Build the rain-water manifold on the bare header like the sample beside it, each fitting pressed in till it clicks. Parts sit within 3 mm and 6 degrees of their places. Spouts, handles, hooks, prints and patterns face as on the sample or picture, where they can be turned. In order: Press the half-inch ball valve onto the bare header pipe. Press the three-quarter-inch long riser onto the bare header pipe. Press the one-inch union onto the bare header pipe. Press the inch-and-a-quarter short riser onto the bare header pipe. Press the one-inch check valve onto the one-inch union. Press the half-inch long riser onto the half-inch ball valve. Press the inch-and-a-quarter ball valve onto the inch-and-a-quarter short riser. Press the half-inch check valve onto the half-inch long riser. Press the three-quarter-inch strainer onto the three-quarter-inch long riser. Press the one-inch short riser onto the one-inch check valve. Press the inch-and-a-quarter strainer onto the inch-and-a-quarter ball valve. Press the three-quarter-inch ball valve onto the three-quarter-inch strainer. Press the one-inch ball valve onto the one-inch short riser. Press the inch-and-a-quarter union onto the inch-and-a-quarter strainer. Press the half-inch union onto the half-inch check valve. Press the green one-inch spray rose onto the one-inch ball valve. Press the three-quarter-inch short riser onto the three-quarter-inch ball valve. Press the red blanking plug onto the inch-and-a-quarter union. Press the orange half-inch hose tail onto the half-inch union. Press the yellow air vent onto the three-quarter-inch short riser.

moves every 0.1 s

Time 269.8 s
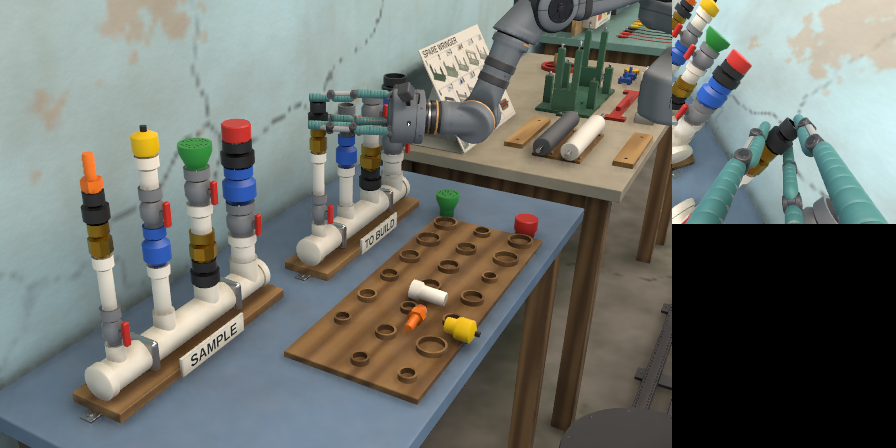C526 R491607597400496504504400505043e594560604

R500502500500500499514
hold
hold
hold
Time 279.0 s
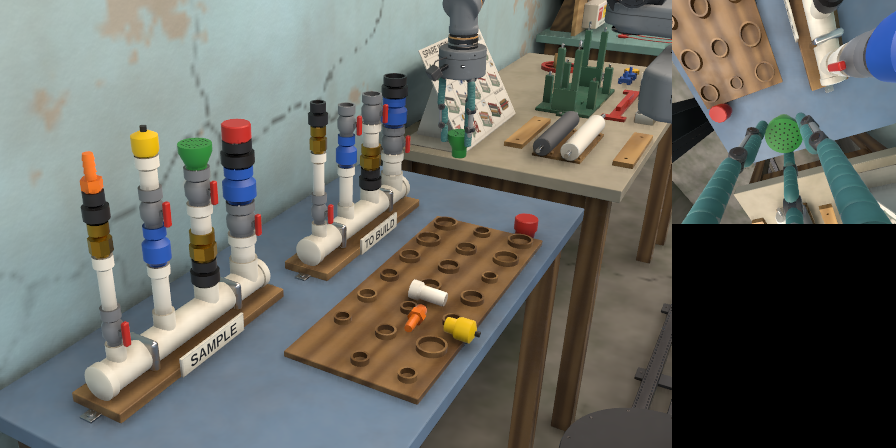C526 R568638659503600501401503513052e589513646

R468460487501489501500
R468459487501490501500
R467460487501491501500
R466461488501491502500
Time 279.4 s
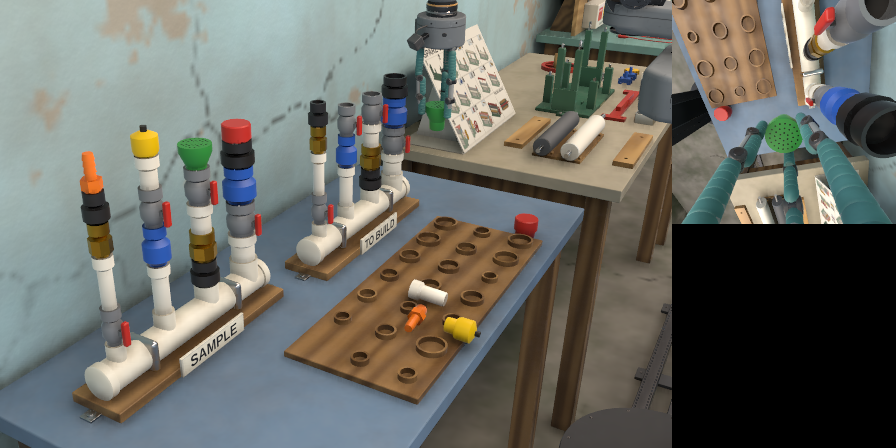C526 R554621654501600503400501498052e590505636

R465462487501491502500
R465462487500492502500
R465464486500492502500
R463465486500493502500
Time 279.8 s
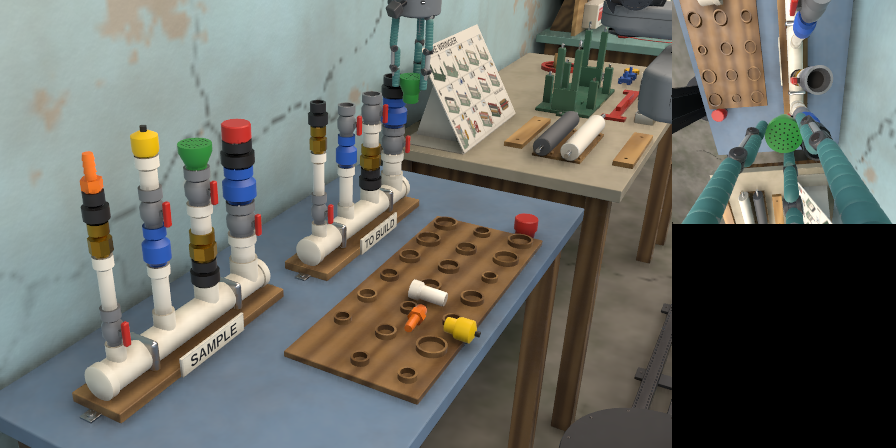C526 R538604648498600504401498486052e590503629

R461469485499494501500
R460474485498494500500
R463484486498495499500
R471497489498496499500
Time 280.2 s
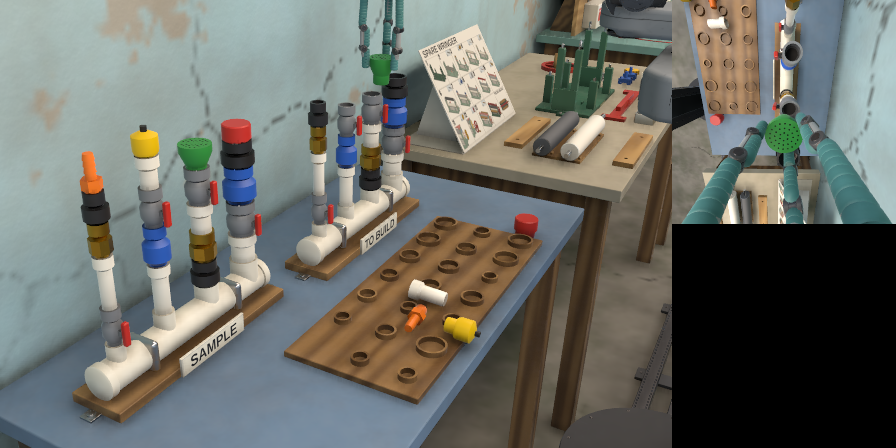C526 R522594642498600501403499478052e581510625

R482507494498498499500
R492510499
R497507500
R500504500
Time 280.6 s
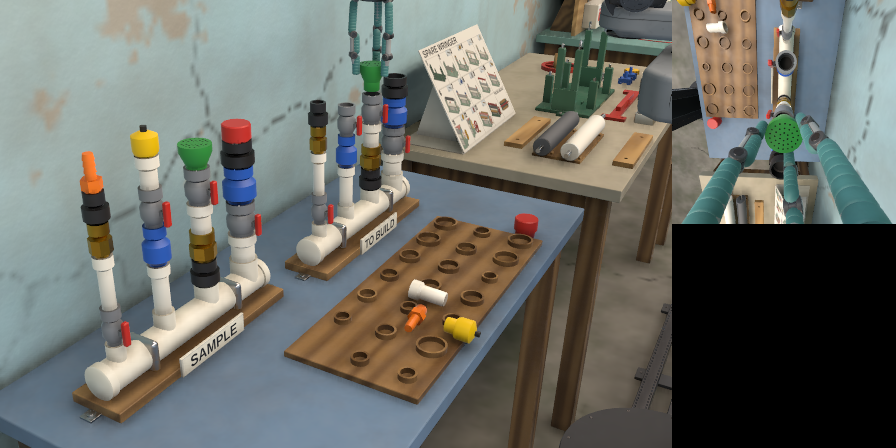C526 R519597641499600499403499477052e576517625

R500501500
hold
hold
R500502500
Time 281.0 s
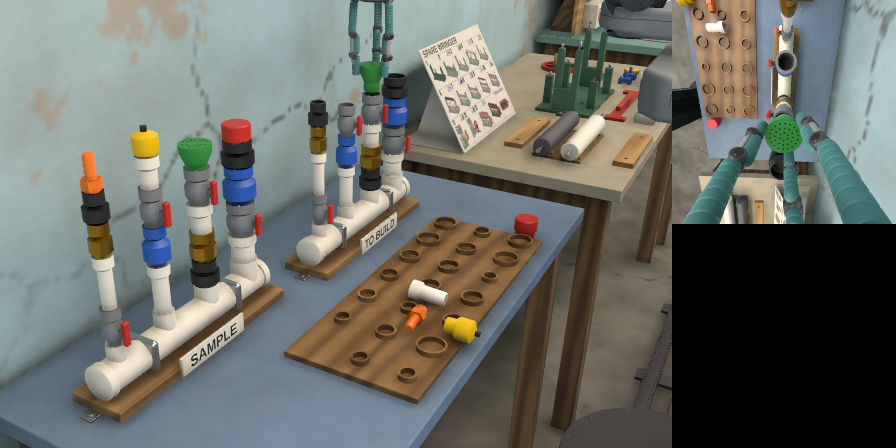C526 R519597641499600500403499477052e576517625

R501503499
R501506499
R500508500
R500511500
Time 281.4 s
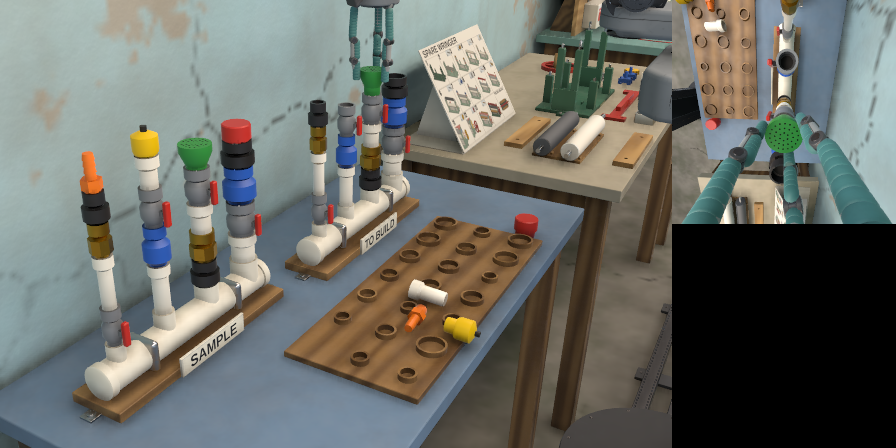C526 R519600641499600500403499477052e576517625

R500513500500500501500
R500514500
R500514500
R499517501
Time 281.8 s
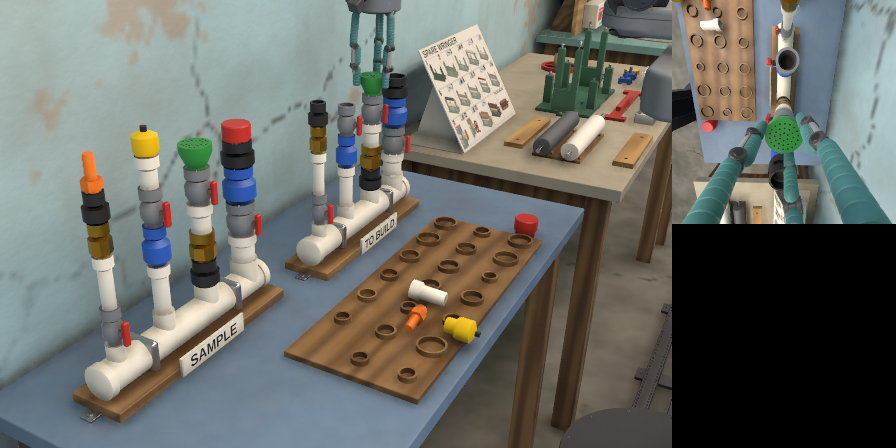C526 R519603641497600500403497477052e576517625

R499517501
R499513501
R499509501
R500503501
